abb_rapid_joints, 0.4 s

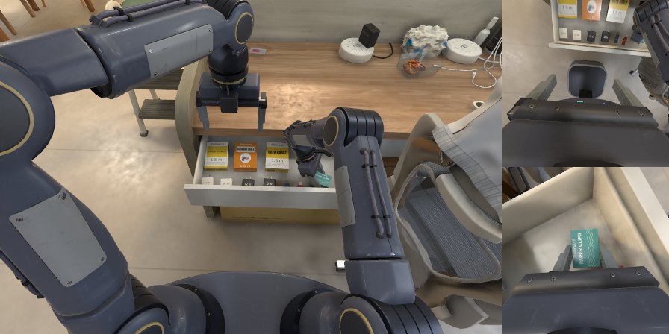R joints -7 78 -10 62 -42 66 -35, 549 -235 34, -20 -49 -85, -93 38 0, 49. L joints -30 26 1 84 -18 81 36, 443 54 415, 0 0 -100, 0 -100 0, 110. Torso joints 442. Camera 45 2 829, 57 2 -82, 3 -100 0
T_ROB_R: MoveAbsJ [-7.0,78.4,-9.7,62.0,-42.4,66.3,-35.1], vmax, fine, tool0;
T_ROB_R: g_MoveTo 49.1;
T_ROB_L: MoveAbsJ [-30.4,26.4,0.9,83.7,-17.7,81.1,35.7], vmax, fine, tool0;
T_ROB_L: g_MoveTo 110.0;
Set_torso [442.2];

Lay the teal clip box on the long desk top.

T_ROB_R: MoveAbsJ [-10.7,67.4,-9.0,69.4,-45.8,67.3,-43.6], vmax, fine, tool0;
T_ROB_R: g_MoveTo 39.1;
